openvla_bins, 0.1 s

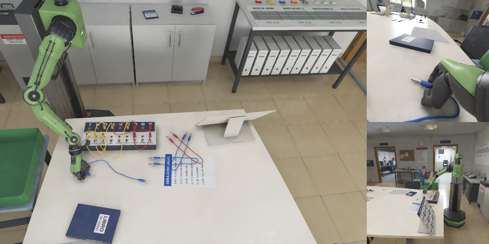R -542 296 1464, 31 66 68, -21 75 -63, 9, tips 17 30 106, 18 64 108, 7 44 74, -10 40 66. Base. Camera 1358, 8 -63 -77

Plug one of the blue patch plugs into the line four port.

128 128 128 128 128 128 13 128 129 128 128 126 128 128 128 128 128 128 128 128 128 128
